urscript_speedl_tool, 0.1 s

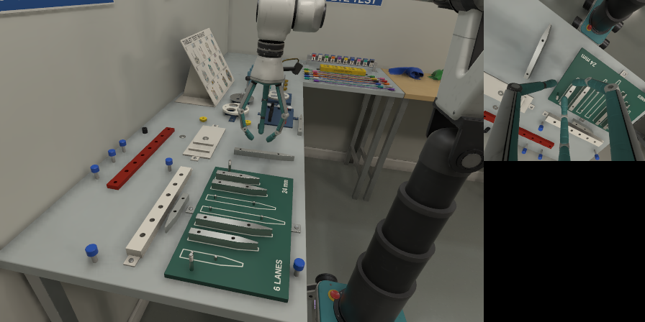R 71 336 663, 0 100 0, -13 0 -99, 38, tips 0 -25 200, 22 13 200, -22 13 200. Base. Camera 473, 4 54 84, 100 -7 0

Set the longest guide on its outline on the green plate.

speedl(in_tool([0.016, -0.169, 0.000, 0.00, 0.00, 0.00]), a=5)
rq_move(200)
set_thumb([0.000, 0.000, 0.000])
set_index([0.000, 0.000, 0.000])
set_middle([0.000, 0.000, 0.000])
set_base([0.000, 0.000, 0.00])
